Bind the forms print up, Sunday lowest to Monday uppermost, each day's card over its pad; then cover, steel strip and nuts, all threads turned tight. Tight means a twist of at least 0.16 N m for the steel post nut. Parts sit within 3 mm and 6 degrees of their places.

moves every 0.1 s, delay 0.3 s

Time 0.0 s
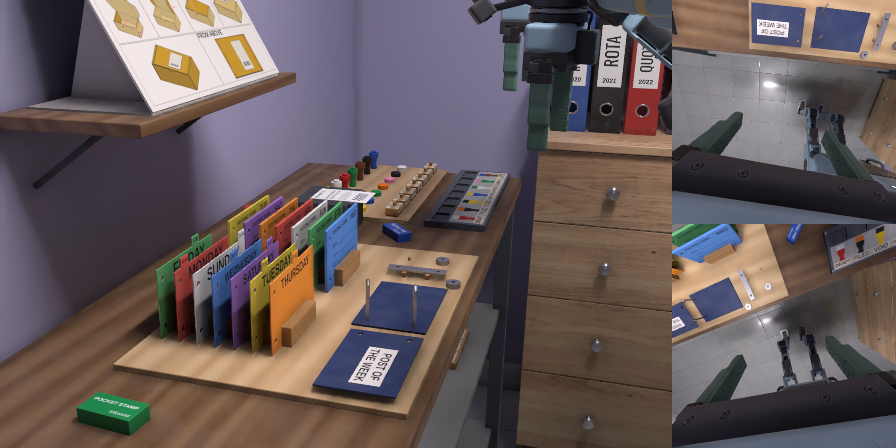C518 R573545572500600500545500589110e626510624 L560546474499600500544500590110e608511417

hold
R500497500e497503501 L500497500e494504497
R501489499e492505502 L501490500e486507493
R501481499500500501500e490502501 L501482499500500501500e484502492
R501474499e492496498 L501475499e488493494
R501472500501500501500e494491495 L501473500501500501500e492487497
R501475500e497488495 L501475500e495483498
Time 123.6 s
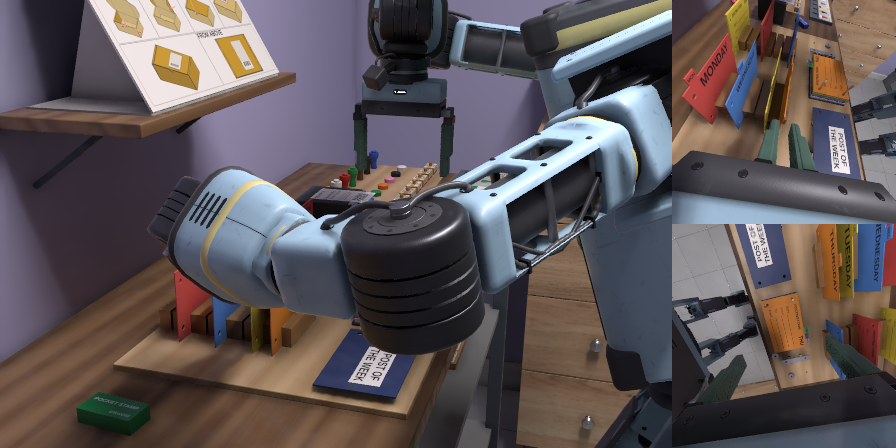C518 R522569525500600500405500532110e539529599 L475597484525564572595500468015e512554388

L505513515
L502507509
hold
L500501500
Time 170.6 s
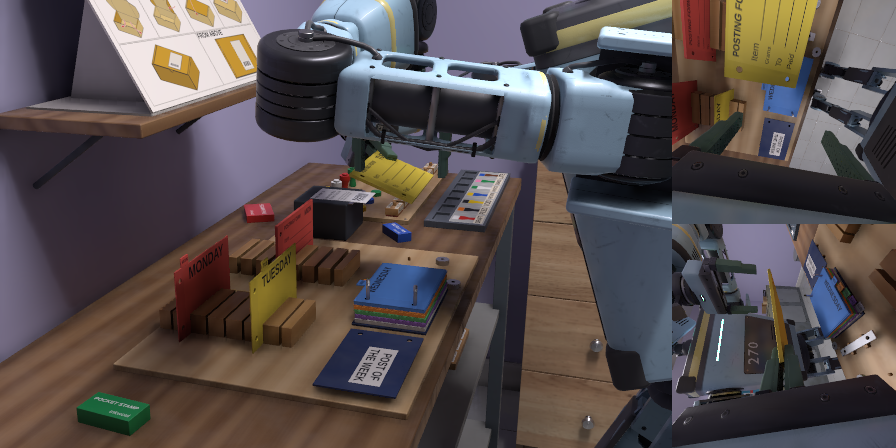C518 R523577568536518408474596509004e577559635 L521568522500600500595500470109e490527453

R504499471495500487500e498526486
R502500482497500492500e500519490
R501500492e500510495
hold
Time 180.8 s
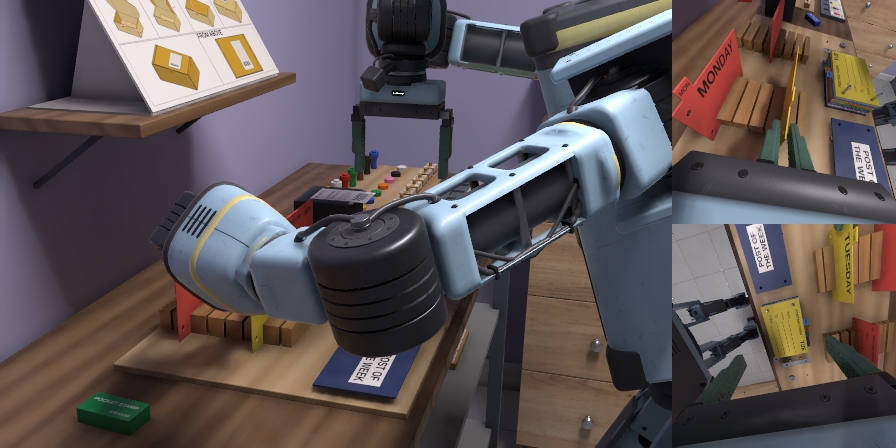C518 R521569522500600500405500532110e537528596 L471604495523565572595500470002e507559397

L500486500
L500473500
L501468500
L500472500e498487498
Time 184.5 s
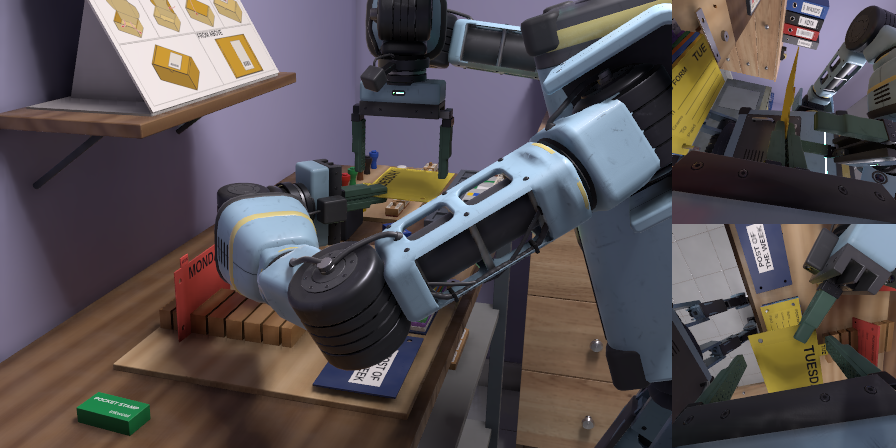C518 R521569522500600500405500532110e537528596 L515576524585500552500400500001e502578426

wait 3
R500505501
R500511502
R501515502
R501515501
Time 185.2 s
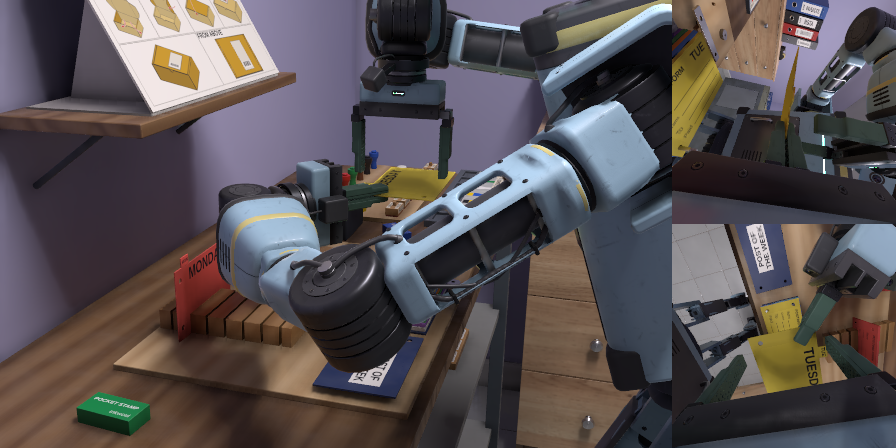C518 R521570522500600500405500532110e537529596 L515576524585500552500400500001e502578426

R501514501
R500511500 L500500500
hold
R500502500
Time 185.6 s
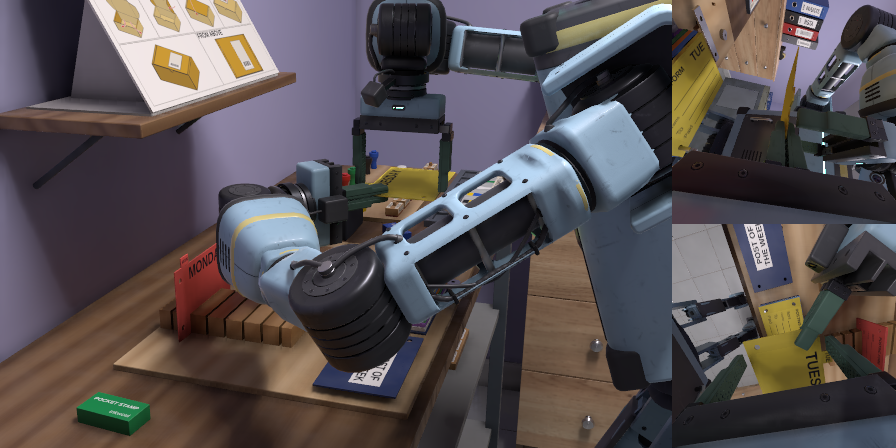C518 R522576523500600500405500532110e538532597 L515576524585500552500400500001e502578426

R500500500500501500484
hold
R500500500500500500500
hold
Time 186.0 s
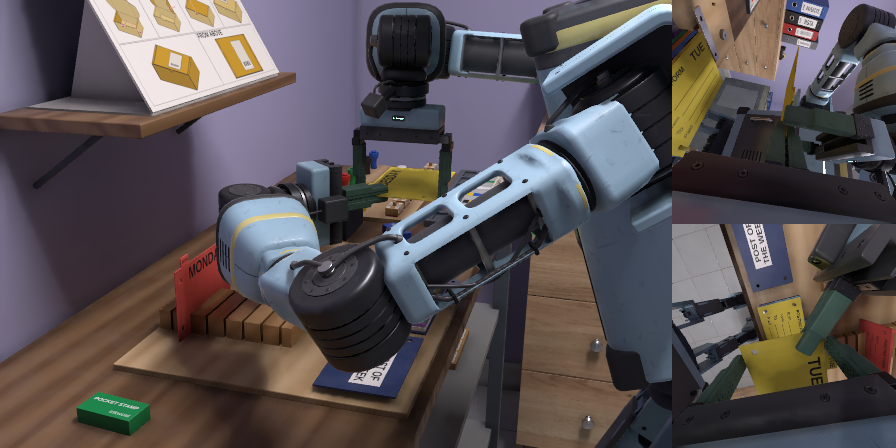C518 R522578523500600500405500532110e538533598 L515576524585500552501400500001e502578426

L501500500500500499521
hold
hold
hold
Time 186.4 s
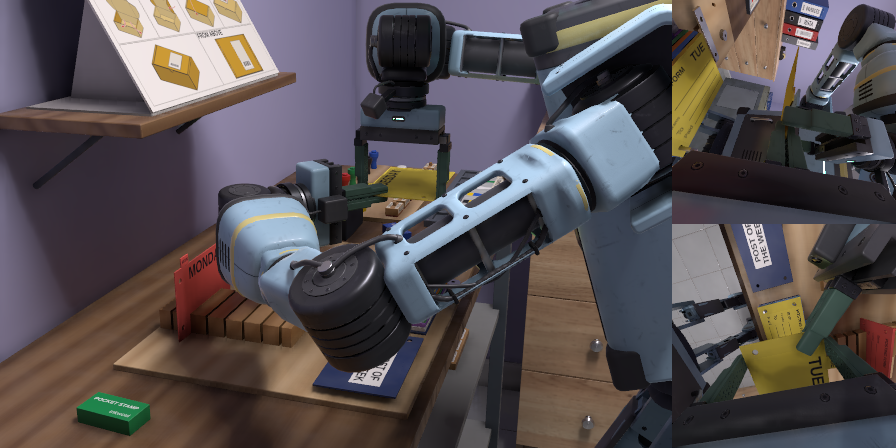C518 R522578523500600500406500533104e538533598 L515576524585500552500400500001e502578426

L498500499
L491500495e502502500
R500501500 L483499489500500501500e503504499
R500507500 L480500480500501503500
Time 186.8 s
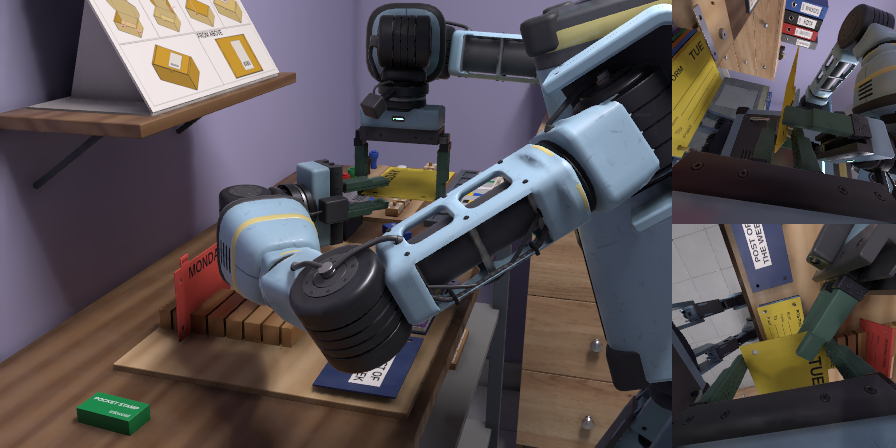C518 R522578523500600500406500533104e538533598 L515576524585500552500400500022e502578426

R500515500 L482500473499502506500
R500529500 L496499469498504510500
R500542501500499500500 L511500468498506514500
R500546501 L517501468498507516500
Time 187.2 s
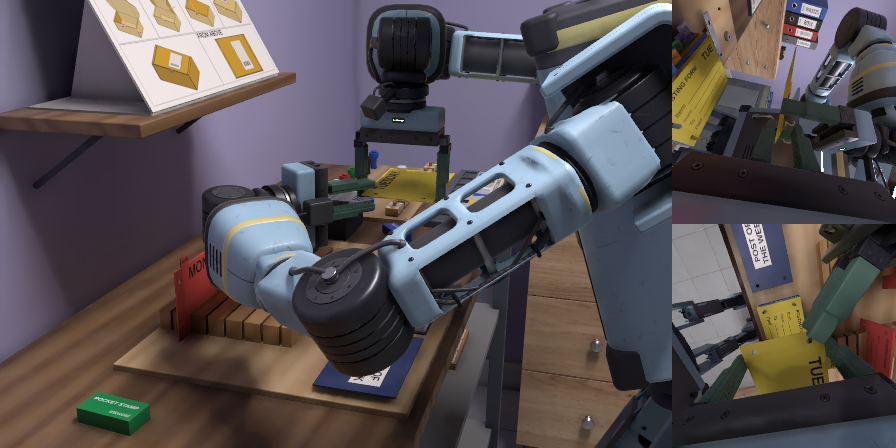C518 R522580523500600500406500533104e538535598 L508576517586502551503400500022e502577424

R500543500e502521501 L517500469498507516500
R500532500 L514500475498506513500
R500520500 L509500482499504509500
R500510500 L505500491
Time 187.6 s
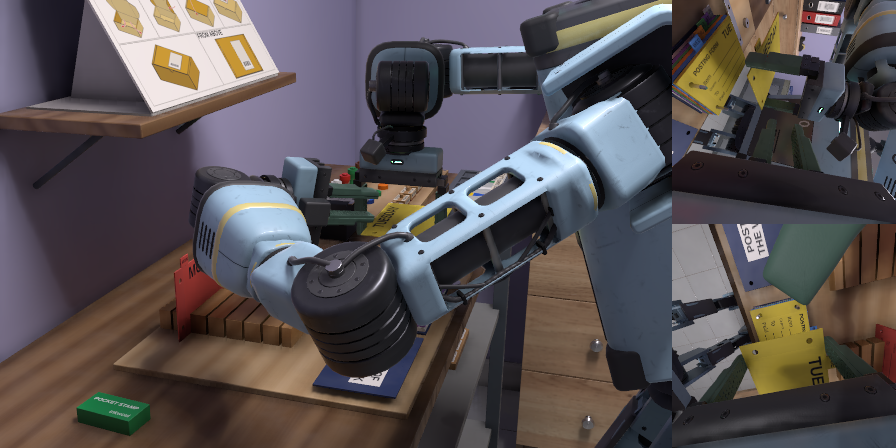C518 R522598523500600500405500532104e538546598 L512576503587522543524403502022e503571412

L502500498500501501500
hold
hold
hold
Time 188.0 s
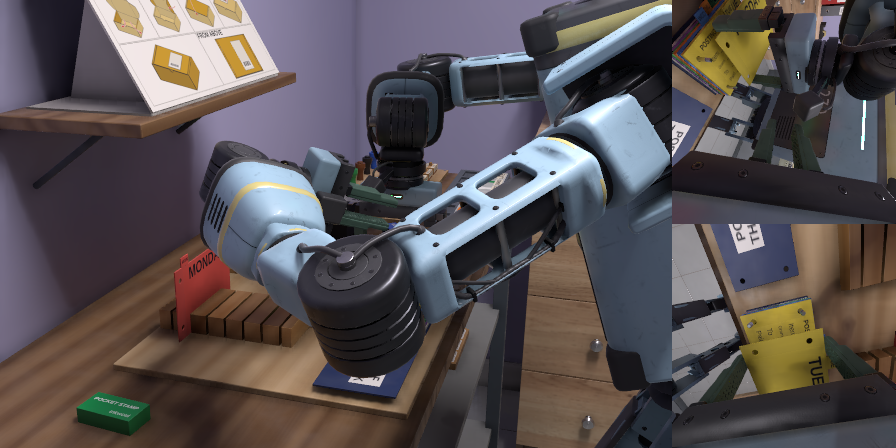C518 R522606523500600500405500532104e539549598 L516576497586533539535406501022e504569408

hold
hold
R497500493
R495500486
R495501482500501500500
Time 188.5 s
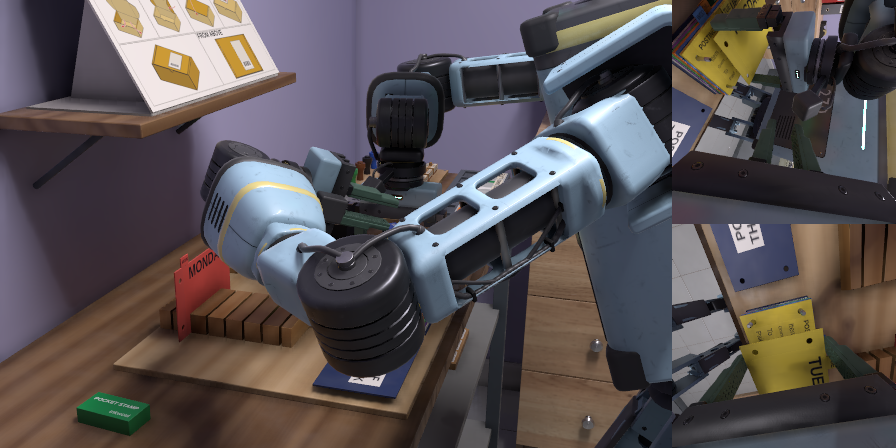C518 R522606523500600500405500532104e539549598 L515576497586533539535406501022e504569409

R495502483
R497505489
R499507496
R500507500
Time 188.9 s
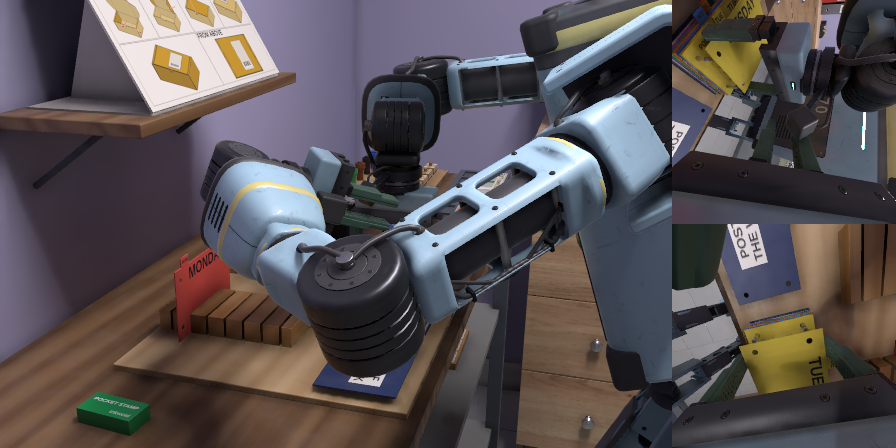C518 R519607516500600500406500533104e536549591 L515576497586533538535406501022e504569409

R500506500
R500504500
hold
hold
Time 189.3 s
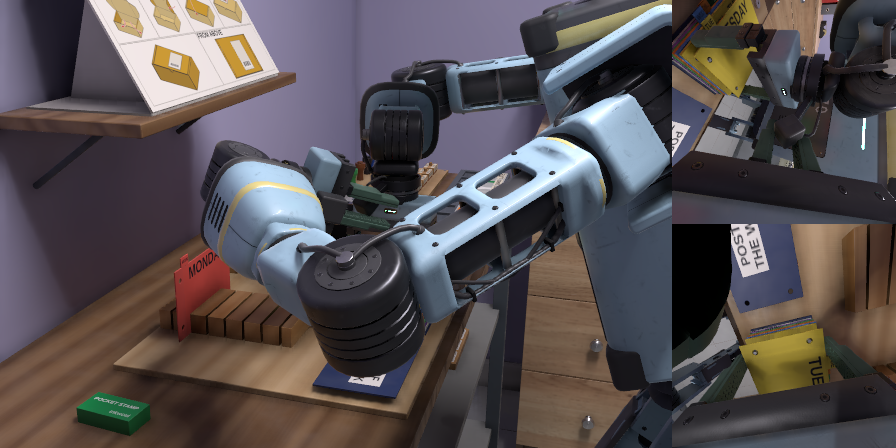C518 R519610516500600500406500533104e536551590 L515576497586533539535406501022e504569409

R500505500 L500500499499501503540
R500509500 L501499498499502506540
R500508500 L502499496499504509540
R500504500500500500510 L502499494499505512540e495488499
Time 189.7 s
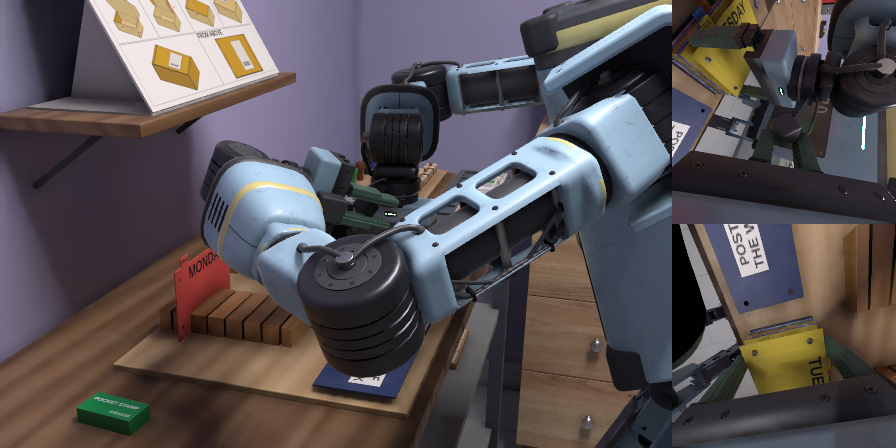C518 R519611515500600500406500533104e536552590 L515576497586534538537407502026e504569409

R500502500 L501499494499505513540e495486499
L501500494498505513540
L501500494498506513500
R500499500 L501500494498506513500
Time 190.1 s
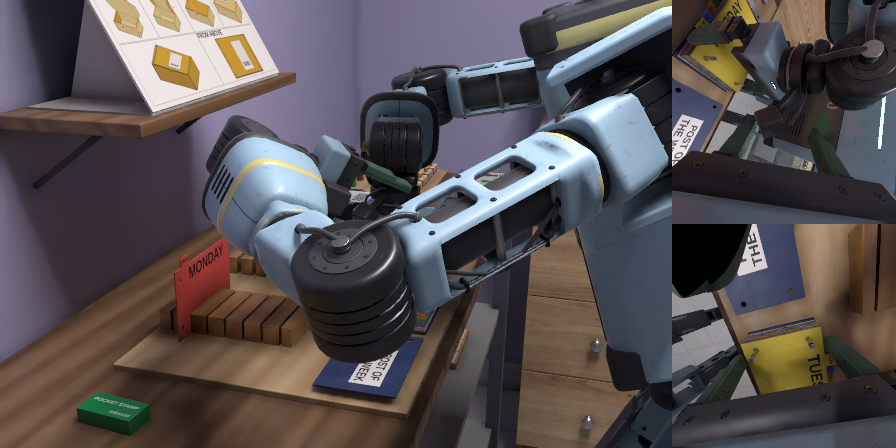C518 R519613515500600500406500533110e536553590 L516575494581549532551414500084e502564408

R500490501 L500499495498506513500
R500481503499500500460 L500499494498506513500
R499478514495500502460 L500499494498505513500
R498479526491500503460 L500499495498505513500
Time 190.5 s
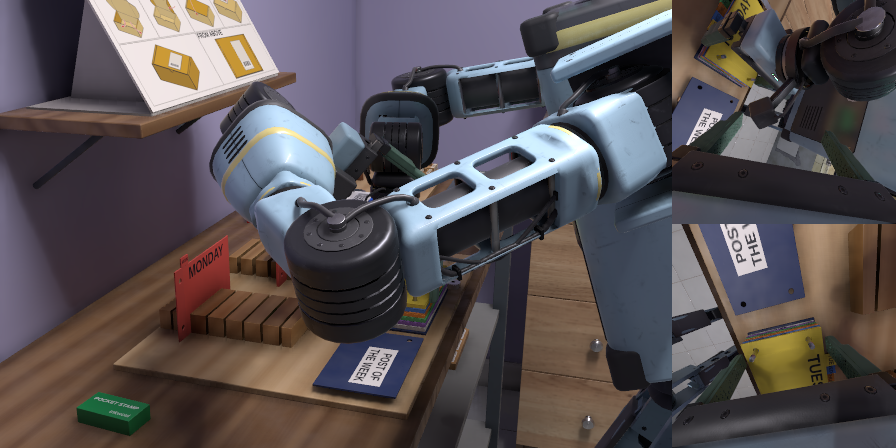C518 R519611516500600500406500533110e536552590 L516575492572565523567426497110e500560409

R498485538487500504460e529497556 L501498500498506514500
R497491546484500505460e542502564 L501497506499506514500
R497493549483499505460 L502497514499505513500
R497494548483499505472 L503497520498505513500
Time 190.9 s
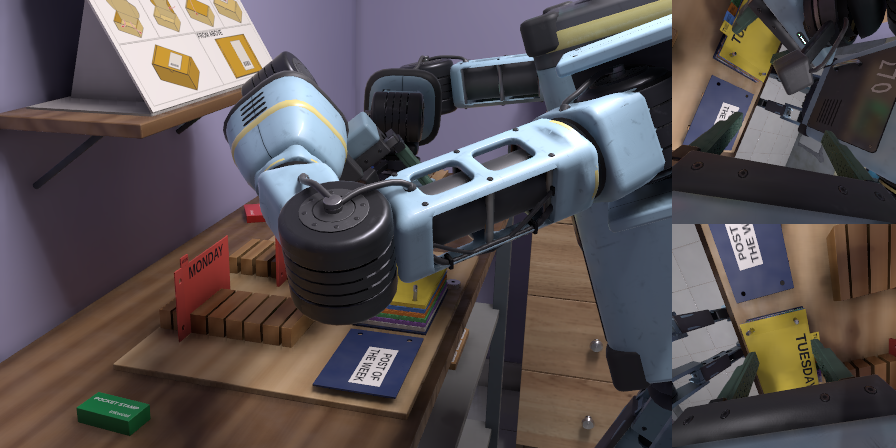C518 R519603526496599487406500533059e544550607 L517574490559579516581442492110e498556410

R497493548483500505500 L503496523498506513500
R497493549483500506500 L503495524498506513500
R497493549483500506500 L503495525498505513500e488479532
R497492549483500505500 L503496525498505513500e490472530
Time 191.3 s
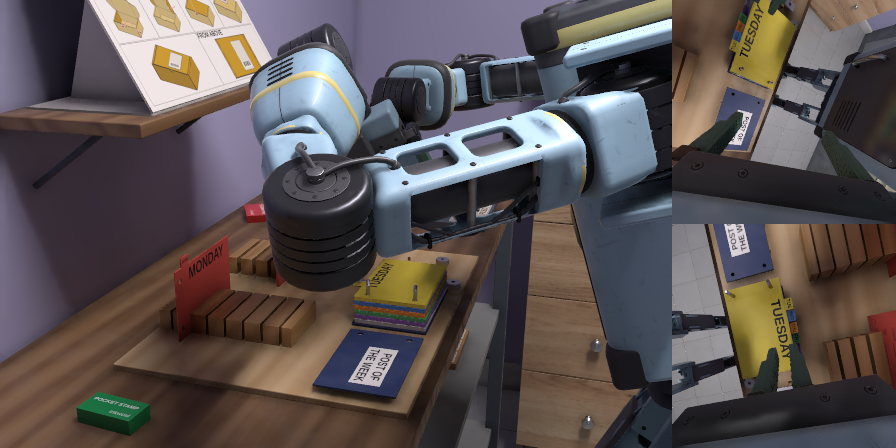C518 R518600547488592462405501532016e569553631 L518573498543590510590459486110e494552421

R497492549483500505500 L502496524498505513500e493475531
R496491548483499506500 L502495524499506513500e495474531
R490494545485499505500 L502495524499506513500e497472531
R482496539489500504500 L502495524499505513500e500475532
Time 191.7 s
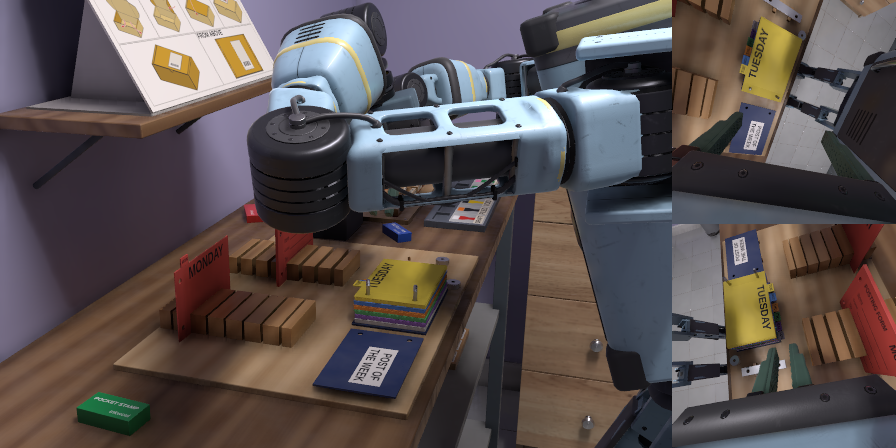C518 R517596569480577440405501532016e594553642 L519571509524597504595477480110e490542436

R469498531494500502500 L502495522499505512500e502480530
R459502523 L501496518499504510500e503480525
R455504519 L500498510499502505500e502486513
R457504517500500500500
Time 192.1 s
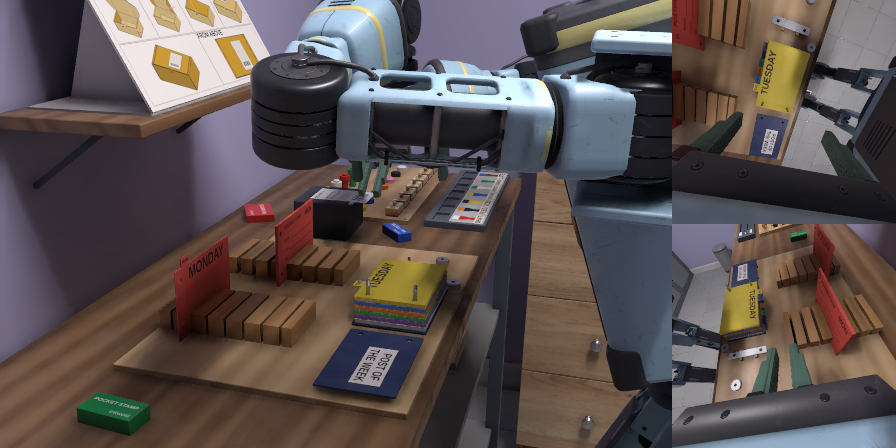C518 R510594587476565428405500532016e598555643 L520569519505600501596496472110e489531450

R467504509
R479507501
R489504498
R496502498
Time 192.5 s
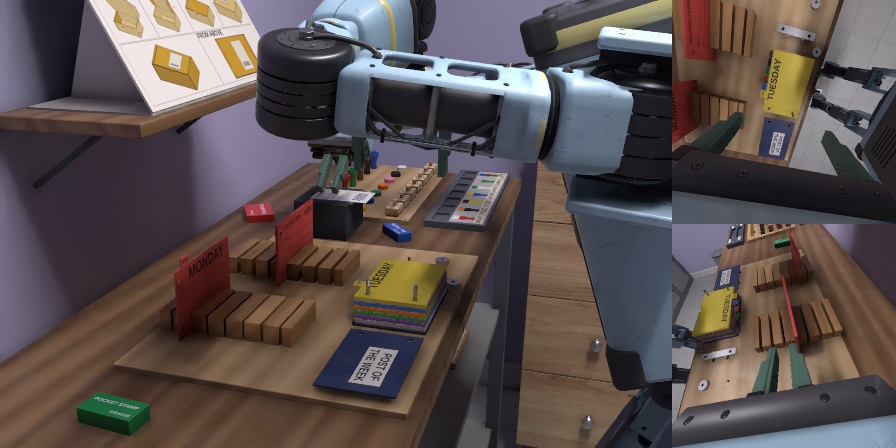C518 R492596595476564427405501531016e582558637 L520568522500600500595500470110e490527453

hold
hold
hold
hold
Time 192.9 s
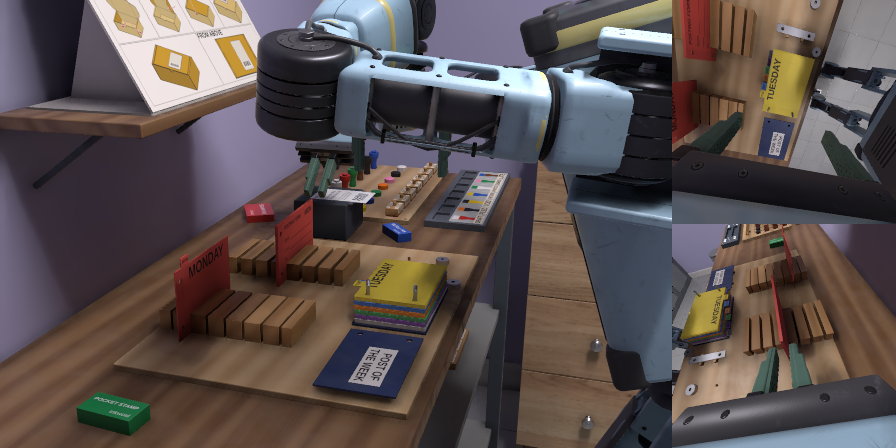C518 R489597594476564427405500532016e579559636 L521568522500600500595500470110e490527453

hold
R498506494e497499499
R495512487
R494516481501500500500
R494517480
R496513485
